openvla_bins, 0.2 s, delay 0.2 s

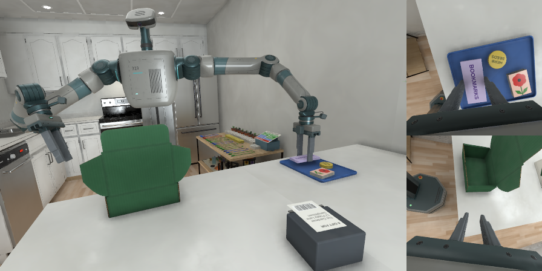R -504 83 758, 44 90 4, 5 1 -100, 35. L 499 105 1029, 6 97 22, 27 20 -94, 57. Base. Camera 1325, -6 -97 -22

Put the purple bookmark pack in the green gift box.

128 128 128 128 128 128 69 94 111 115 128 126 127 94 128 128 128
